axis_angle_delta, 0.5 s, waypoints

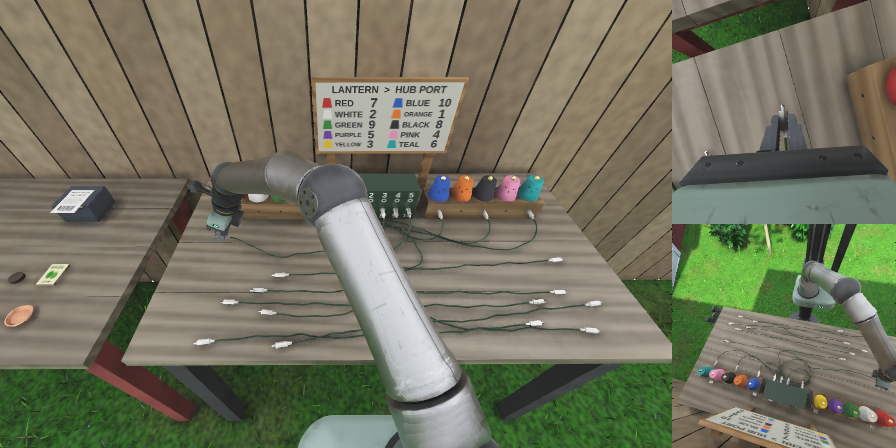R 582 476 78, 7 34 -94, 98 -19 0, 11. Base. Head 0 46. Camera 13 150 704, 70 0 -72, 0 -100 0

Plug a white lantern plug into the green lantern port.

position: 3.0 -5.2 2.9; rotation: -0.01 0.00 -1.00 25.0; gripper: 0.0
base: 0.0 0.0 0.0
